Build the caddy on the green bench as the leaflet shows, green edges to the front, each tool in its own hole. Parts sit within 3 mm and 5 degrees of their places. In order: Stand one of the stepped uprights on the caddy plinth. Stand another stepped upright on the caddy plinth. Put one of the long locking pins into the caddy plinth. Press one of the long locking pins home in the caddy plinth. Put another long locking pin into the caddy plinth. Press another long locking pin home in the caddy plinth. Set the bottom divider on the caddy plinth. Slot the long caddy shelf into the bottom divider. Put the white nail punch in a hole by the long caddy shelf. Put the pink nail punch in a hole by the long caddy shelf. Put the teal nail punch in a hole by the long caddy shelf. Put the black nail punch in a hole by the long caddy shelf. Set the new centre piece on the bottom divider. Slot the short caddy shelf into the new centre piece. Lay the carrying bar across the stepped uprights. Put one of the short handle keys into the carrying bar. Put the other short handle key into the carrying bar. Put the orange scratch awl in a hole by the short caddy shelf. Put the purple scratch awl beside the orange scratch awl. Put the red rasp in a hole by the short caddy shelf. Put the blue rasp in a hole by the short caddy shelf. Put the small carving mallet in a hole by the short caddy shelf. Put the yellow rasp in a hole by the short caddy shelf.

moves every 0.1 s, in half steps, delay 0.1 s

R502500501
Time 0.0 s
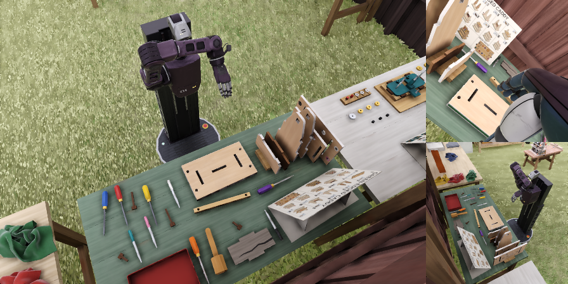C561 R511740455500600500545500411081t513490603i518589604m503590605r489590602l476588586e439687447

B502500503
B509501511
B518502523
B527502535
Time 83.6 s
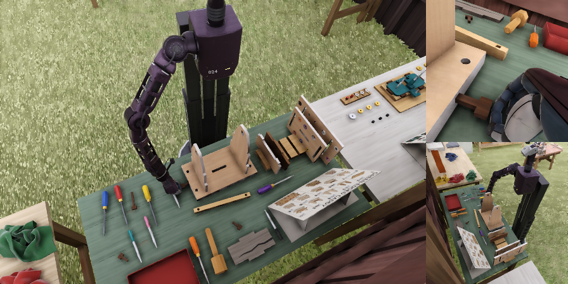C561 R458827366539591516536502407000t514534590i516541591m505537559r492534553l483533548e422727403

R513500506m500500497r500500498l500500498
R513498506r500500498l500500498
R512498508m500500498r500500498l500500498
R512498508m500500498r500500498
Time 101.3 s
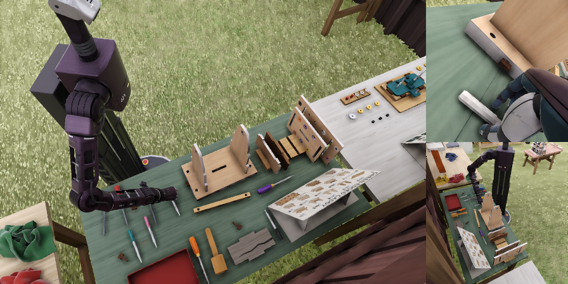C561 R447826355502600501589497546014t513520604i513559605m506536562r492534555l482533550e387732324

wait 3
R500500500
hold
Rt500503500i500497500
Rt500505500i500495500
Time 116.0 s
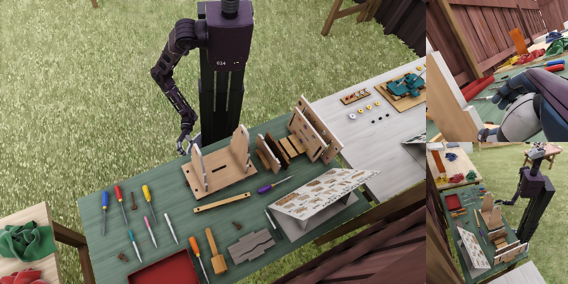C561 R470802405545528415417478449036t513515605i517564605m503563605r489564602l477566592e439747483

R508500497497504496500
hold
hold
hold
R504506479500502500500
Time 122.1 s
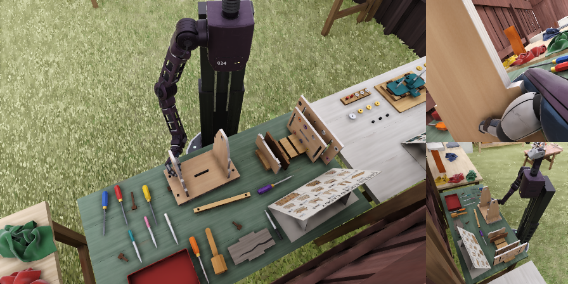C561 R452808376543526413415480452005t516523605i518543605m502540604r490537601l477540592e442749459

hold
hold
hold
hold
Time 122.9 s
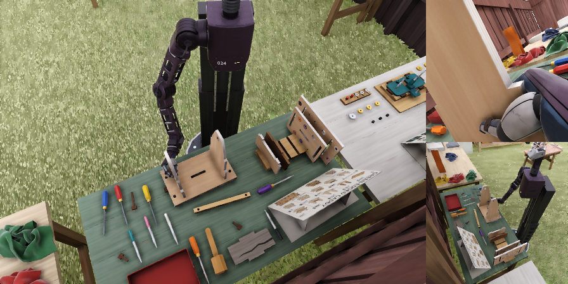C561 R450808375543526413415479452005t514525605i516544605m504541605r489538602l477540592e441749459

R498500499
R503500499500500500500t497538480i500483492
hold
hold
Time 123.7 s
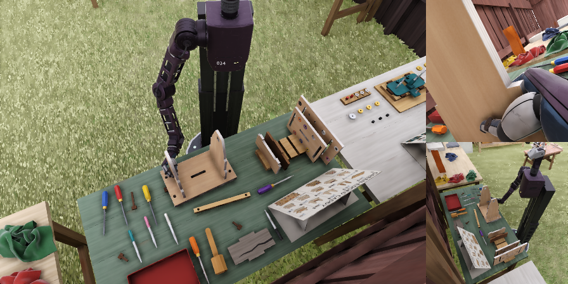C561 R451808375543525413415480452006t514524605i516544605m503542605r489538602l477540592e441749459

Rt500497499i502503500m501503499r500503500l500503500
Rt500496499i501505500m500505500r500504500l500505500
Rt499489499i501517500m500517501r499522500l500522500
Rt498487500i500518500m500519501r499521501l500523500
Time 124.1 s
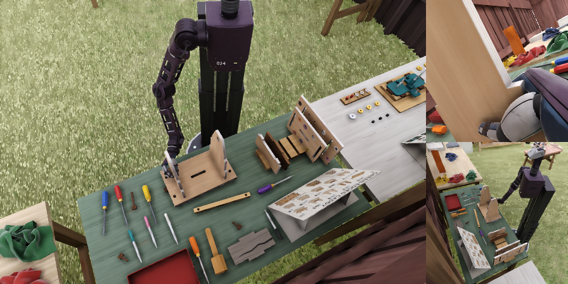C561 R451808375543525413415480452015t515520604i518549605m504546605r489542602l477544592e441749459

Rt498494500i500513500r501515500
Rt499500500m500508500r501509500l501509499
hold
Rt500502500l500502500
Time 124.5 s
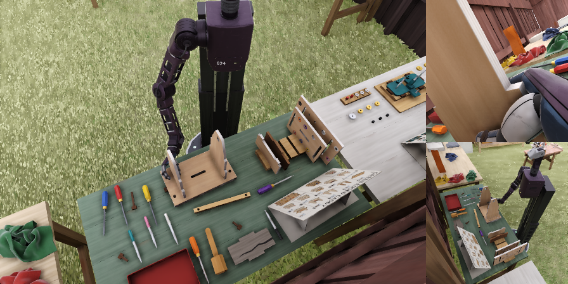C561 R451808375543525413415480452039t513513604i518565605m504564606r489564602l477566592e441749459

hold
R499498502
R486492520501502503500
R470486543
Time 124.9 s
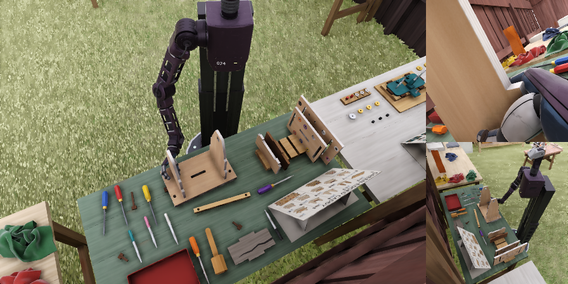C561 R450808376543526413415480452039t513514604i518565605m504565606r489565602l477567592e440749461

R460480567500502500500
R458476580
R465478574
R473482558
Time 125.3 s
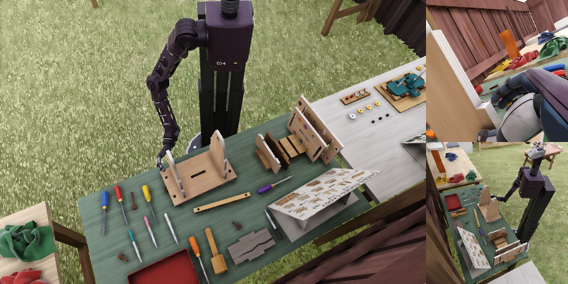C561 R441803391541526413414479453039t513513604i518565605m504565606r489565602l477567592e430743472

R487488534
hold
hold
hold
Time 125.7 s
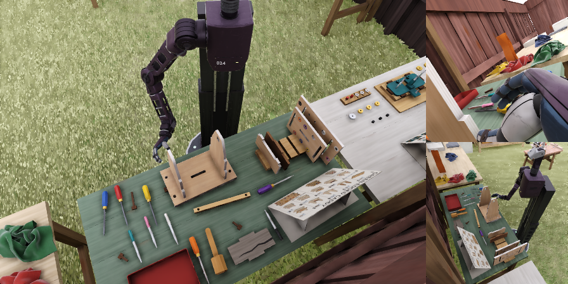C561 R439802395541526413414479453039t513513604i518565605m504565606r489565602l477567592e428741475

hold
hold
hold
hold
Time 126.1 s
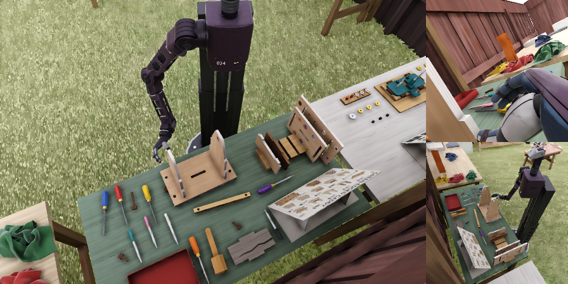C561 R439802395542526413414479453039t513513604i518565605m504565606r489565602l477567592e428741475

hold
hold
hold
hold
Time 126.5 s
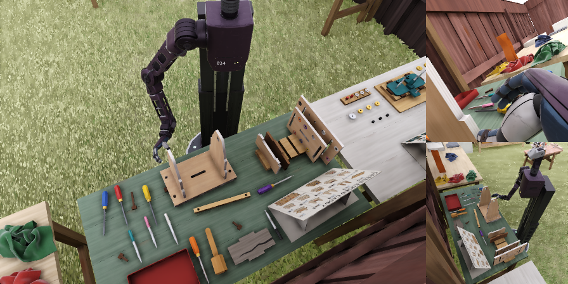C561 R439802395542526413414479453039t513513604i518565605m504565606r489565602l477567592e428741475

hold
hold
hold
hold
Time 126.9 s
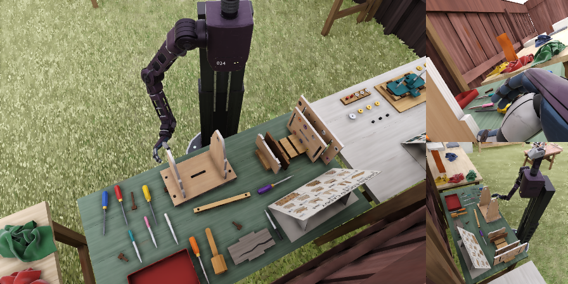C561 R440802395542526413414479453039t513513604i518565605m504565606r489565602l477567592e428741475

Ri500501500m500499499
Rt500495501i499507501m500491496r501495498l500498500
Rt500486501i497516501m500479483r501481489l502486497
Rt500480500i495520499m501474467r502472473l505470485
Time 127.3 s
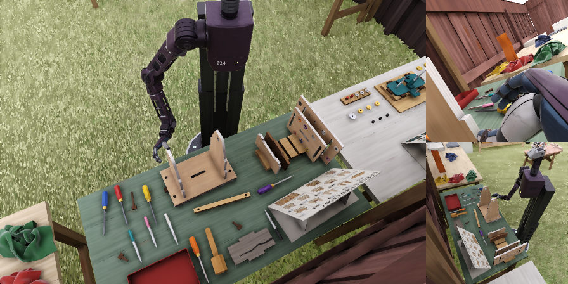C561 R440802395542526413414479453041t513511605i518569606m504559603r490561601l477565592e428741475

Rt500482498i496516497m502484468r502476461l505469467
Rm501493479r502488469l503482464
Rm500499490l501496477
Rm500499495r500500496l500500492
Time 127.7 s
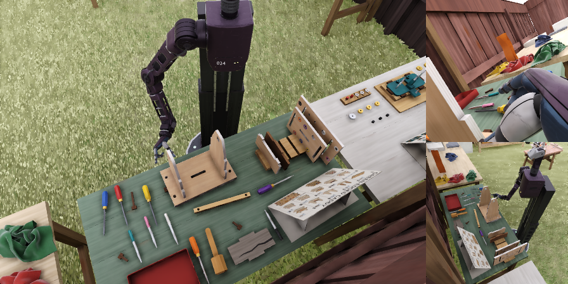C561 R439802395542526413414479453059t513491604i513589604m505537567r492533561l482532556e428741475

Rm500500496r500501496l500501496
R500502504504496502500m500500498
R498508513507488504500l500500499
R496514521512480508500l500500499
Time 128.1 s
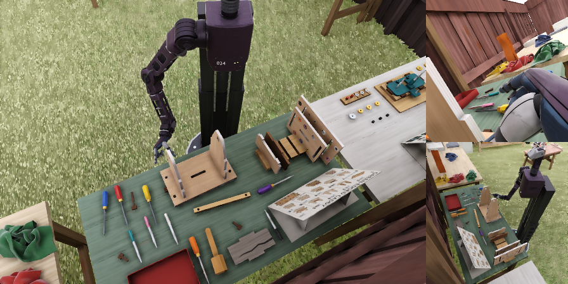C561 R439802396544528415416480450060t513490603i513589604m505537562r492534556l482533550e426740475

R496516527517474511500
R497516532519470512500
R496518536521468513500
R495518538520468514500
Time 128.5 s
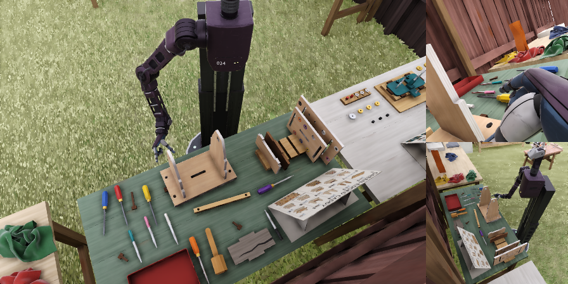C561 R439806402555540427427480434060t513490603i513589604m505537562r492534556l482533550e420735475

R493516541519468516500l500500501
R492516543519470516500
R489514544518470518500
R487514545516470517500t500504501i500496501
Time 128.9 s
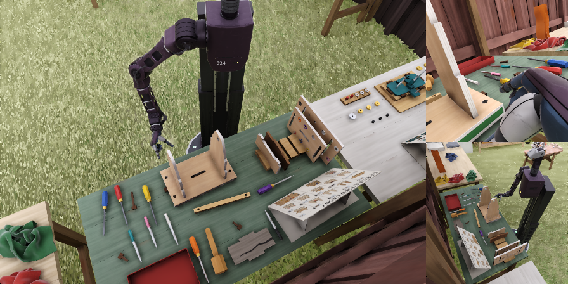C561 R437810411564555446445483418060t513490603i513589604m505537562r492534556l482533550e414729474

R484512546515470519500
R483512547515470519500t500509499i499490497
R481510547514470521500t500511494i500486489
R479508547513470522500t500512488i500487487
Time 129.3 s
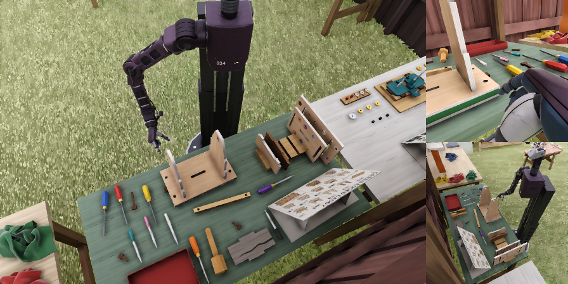C561 R434813421565568466465487407048t513497604i513579604m505537562r492534556l482533550e410724472

R476508548513470522500t500510488i501490490
R474506547513470524500t500510492i500497496
R470504546511470523500t500504496i500497499
R469504545510472525500t500503499i500497500
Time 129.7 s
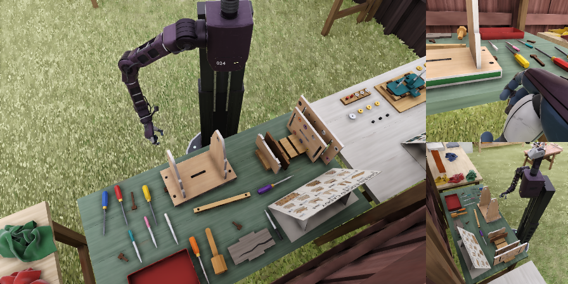C561 R428815432558580485487491401028t513511591i513567591m505537562r492534556l482533550e406718471

R465502543508472524500t500502499i500498499
R465500543507472526500t500509499i501492498m500500498r500500498l500500498
R461498538505472525500t500503499i500497499m500500499r500500499l500500499
R465498534504474522500t501507499i501492498m500500498r500500498l501500498
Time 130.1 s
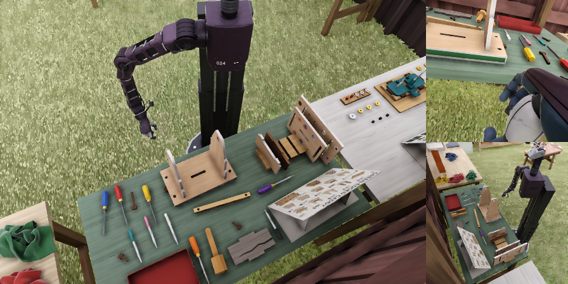C561 R419816442543590501510496401018t513518590i514561590m505537561r492534554l482533549e404713471

R469498527504478520500t500497500i499504501m500500501r500500501l501500501
R479498519504486515500t500496501
R491498509l500500501
hold
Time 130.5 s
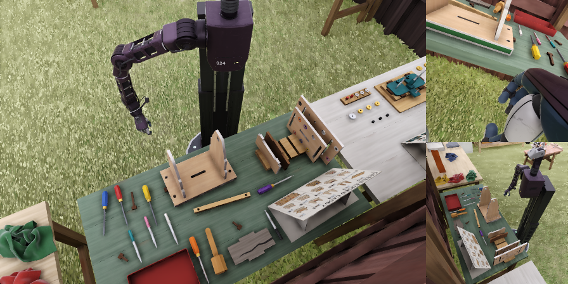C561 R414816446534594507520500402022t513516590i513563591m505537562r492534555l483533550e402710471

hold
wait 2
R504498497
hold
R504498497500498500500
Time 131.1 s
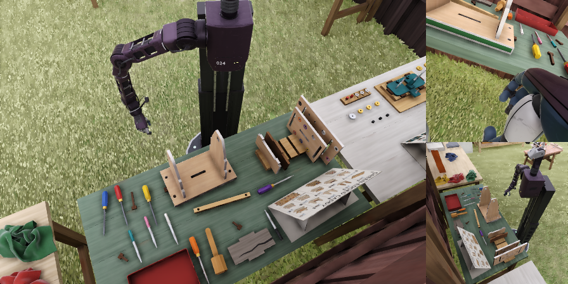C561 R414816446534594507520500402024t513514591i513564591m505537562r492534555l482533550e402710471

hold
R503498499500500500500
hold
hold
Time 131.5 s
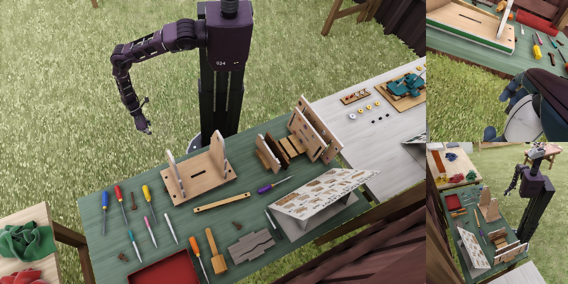C561 R414815446534594507521500402024t513514591i513564591m505537562r492534555l482533550e402710470

B500495506
R501500498 B501486518
B501476531
B502468542
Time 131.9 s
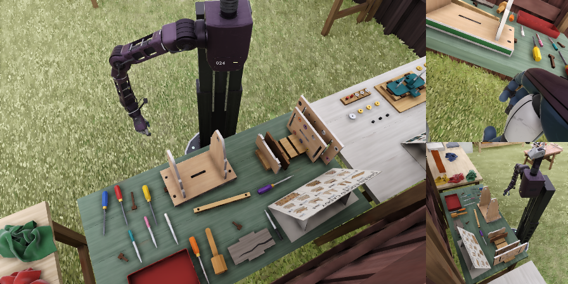C561 R412815441533594509526500403024t513514591i513564591m505537562r492534555l482533550e398711464

B503460552
B503454560
B504450565
B504448569
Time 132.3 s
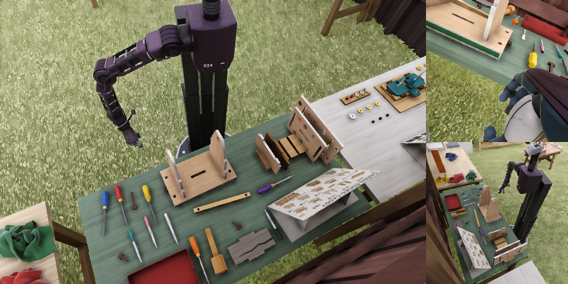C561 R401816421531594514542500409024t513514591i513564591m505537562r492534555l482533550e385711442

B505447569
B504449567
B504452563
B503458556
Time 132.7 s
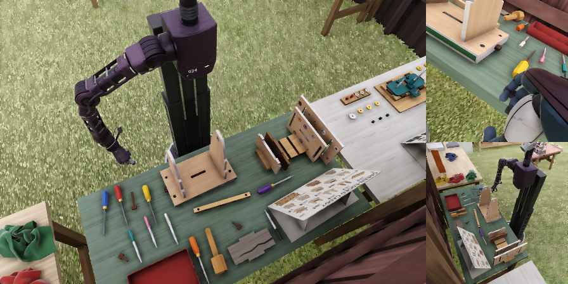C561 R395816396528594520559500420024t513514591i513564591m505537562r492534555l482533550e374710413

B503465547
B502472536
B501481524
B500492511
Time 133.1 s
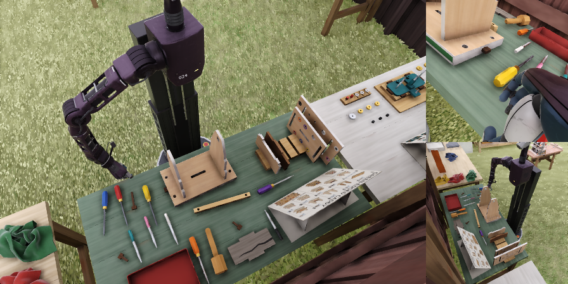C561 R394816381525594524568500427024t513514591i513564591m505537562r492534555l482533550e371710396

B498495508
B493489517
B488479531
B484470545
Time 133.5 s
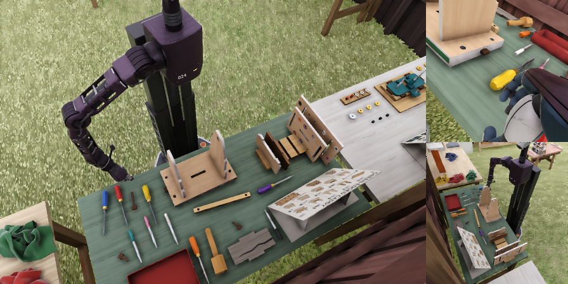C561 R394815378523594524572500431024t513514591i513564591m505537562r492534555l482533550e369711391

B480462556
B477455565
B476451570
B475449573
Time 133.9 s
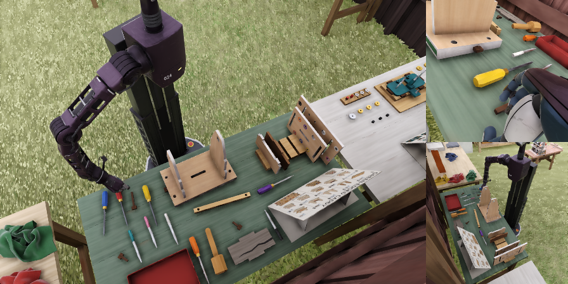C561 R390816364519594529584500445024t513514591i513564591m505537562r492534555l482533550e365711373

B475449574
B476452571
B478457564
B480462556
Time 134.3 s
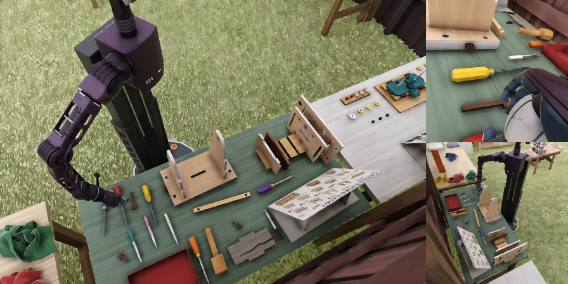C561 R390816348512594532593500464024t513514591i513564591m505537562r492534555l482533550e364710352

B484470544
B489479531
B494489517
B496495508
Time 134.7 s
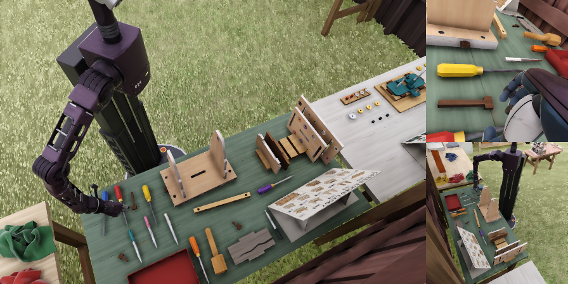C561 R391816341509594533596500474024t513514591i513564591m505537562r492534555l482533550e365710341

B492495513
R501498503 B483491526
B473486541
B465480553
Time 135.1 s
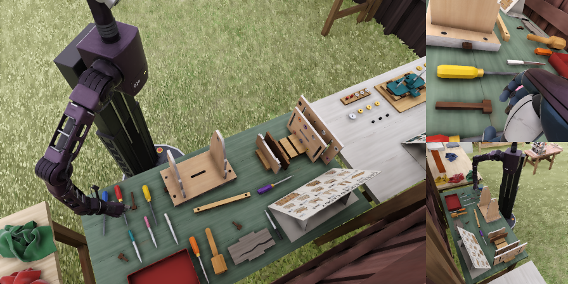C561 R393815340506594534598500481024t513514591i513564591m505537562r492534555l482533550e365710339

B460475562
B456473569
B454472573
B453471574
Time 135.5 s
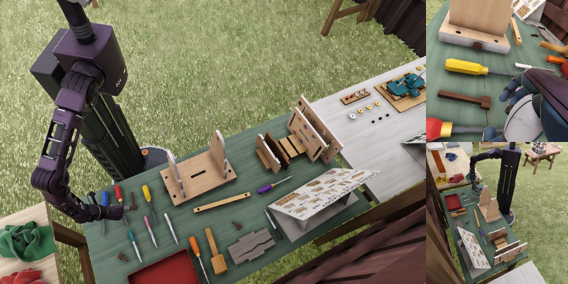C561 R392816337500594534600500501024t513514591i513564591m505537562r492534555l482533550e366711330

B454471572
B458474565
B463478558
B470482548
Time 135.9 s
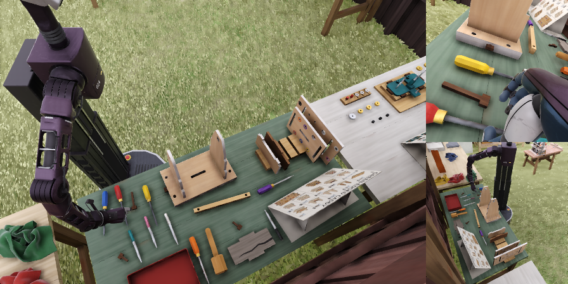C561 R392816334493594534598500521024t513514591i513564591m505537562r492534555l482533550e369710322

B478487535
B486492521
hold
hold
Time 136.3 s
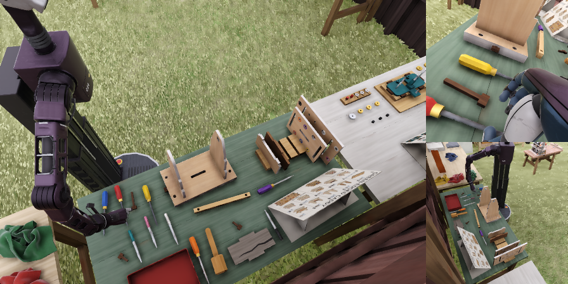C561 R393816333490594533596500528024t513514591i513564591m505537562r492534555l482533550e370710319

hold
hold
hold
hold
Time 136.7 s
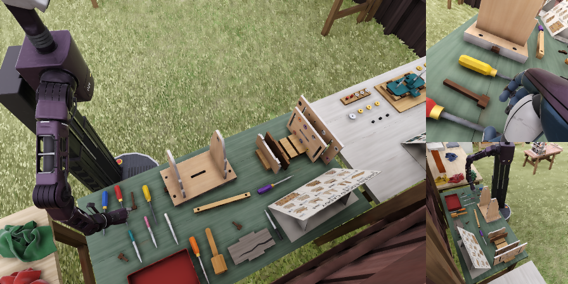C561 R394816333490594533596500528024t513514591i513564591m505537562r492534555l482533550e370710319

hold
hold
R514512516t500501500i500499500
R529524528t500503499i500497499
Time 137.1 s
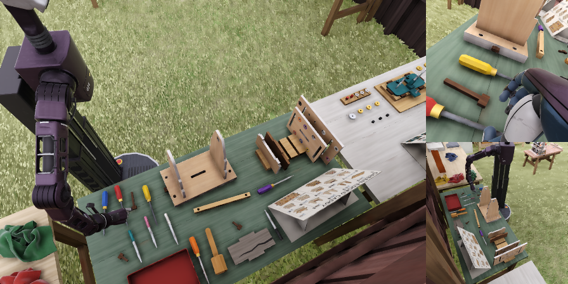C561 R395817335491594533596500528023t513515591i513564591m505537562r492534555l482533550e370711320

R539534538t500502500i500498500
R541536538t501506499i501494499m500500499r500500499l500500499
R533536532t500501500i500499501m500500501r499500500l500500501
R524534523t501505499i501494499m500500499r500500499l500500499
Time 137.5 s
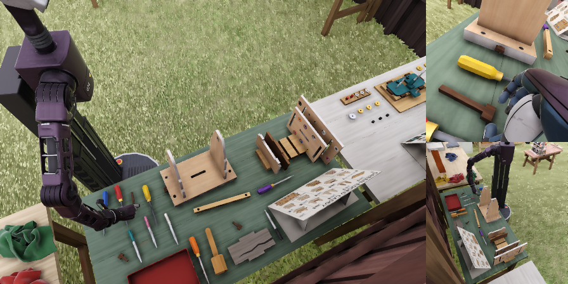C561 R402824340490594533596500528016t514519590i514560591m505537562r492534555l482533550e372719324

R512530513t500498501i500502501m500500501r500500501l500500501
R505526507
R501516503
R501506503t500499500
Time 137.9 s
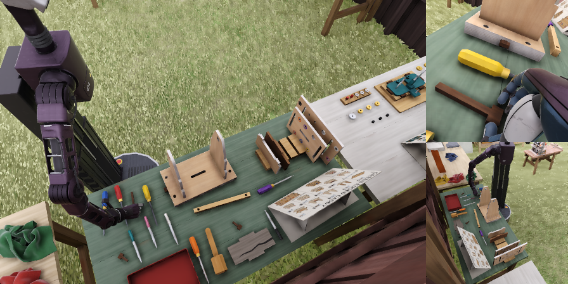C561 R403829342490594533596500528019t514517591i514561592m505537563r492534556l482533551e374725328

hold
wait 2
R500500500
R499502502
R501504503
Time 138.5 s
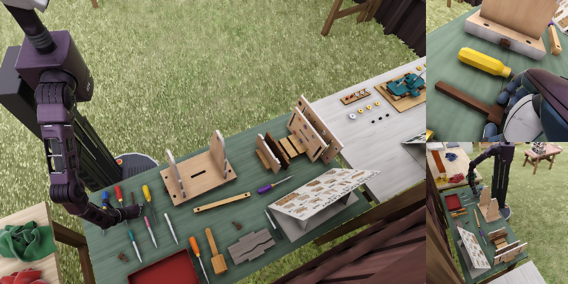C561 R403829342490594533596500528019t514517591i514561592m505537563r492534556l482533551e373725328

R501504503
R501498503
hold
Ri499500500
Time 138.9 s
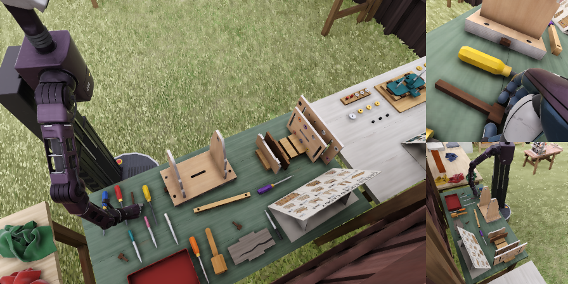C561 R403829342490594533596500528019t514517590i514561592m505537563r492534556l482533551e374725328

hold
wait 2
Rt500505500i500495500
hold
Ri500495500
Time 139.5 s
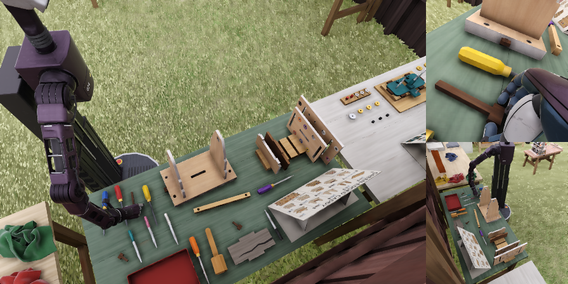C561 R403829342490594533596500528014t514521591i514558592m505537563r492534556l482533551e374725328

Rt500502500i500495500
Ri500495500
Rt500504498i501494497m500500499r500500499l500500499
Rt501513494i502487492m500500497r500500497l500500498
Rt502520490i504482488l501500498
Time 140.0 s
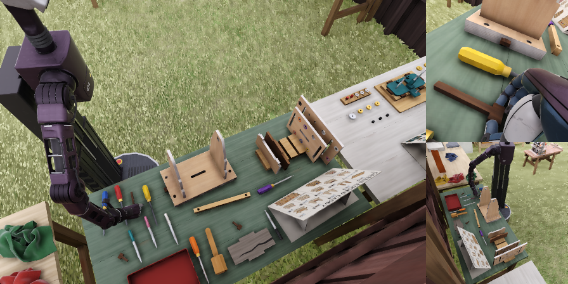C561 R403829342490594533596500528011t514522590i515554591m505536561r492534555l482533550e374725328

Rm500500497l501500498
R499496502t503522489i505480488m500500497r500500498l501501498
R501490503r500500498
R502486501m500500497r500500498l500500498
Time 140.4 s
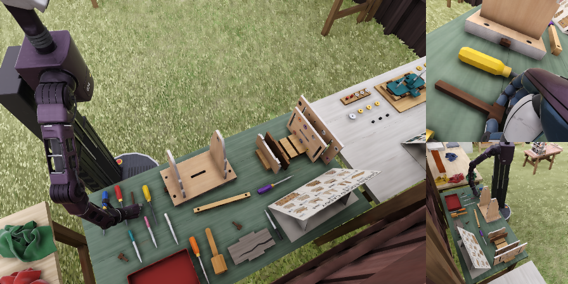C561 R403829342490594533596500528010t515523591i514555592m505537558r492534552l483534547e373724327

R501486503
Ri505479487m500500497r500500498l500500498
hold
hold
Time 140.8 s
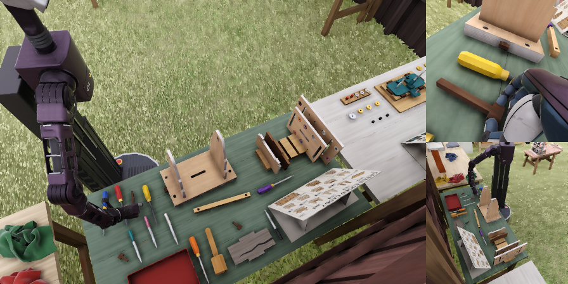C561 R403827342490594533596500528010t515523591i514554592m505537554r492534550l482533545e373722326

R502470501m500501498r500501498l500501498
R507442495501502498500
R530426481502514496500
R552426468504526493500
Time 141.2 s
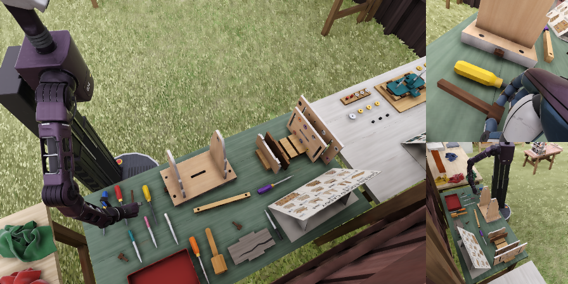C561 R407816339494594534598498522011t515523591i514554592m505538553r492535548l482534543e373714321

R566428457504534491500r499501499l500501499
R569430452504536491500
R563430451504538493500
R554430451503540495500
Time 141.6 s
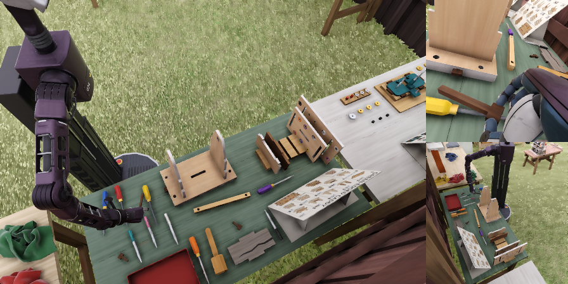C561 R419804330506593536600493500011t515523591i514554592m505538552r491536547l482535542e374702316

R545428451501540494500
R538428450500538496500
R530428453498538499500
R522426455497540501500
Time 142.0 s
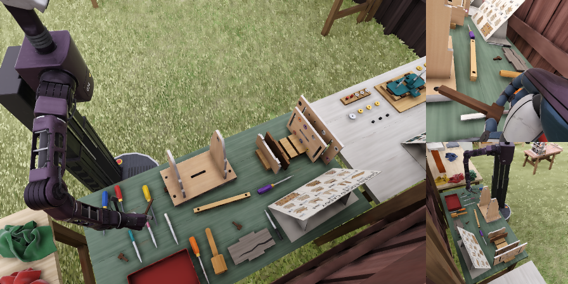C561 R427789320518593533596491473011t515523591i514554592m505538552r491536547l482535542e378689314

R511426461498540504500
R500426464497540505500
R490426470499538506500
R481424475500538509500
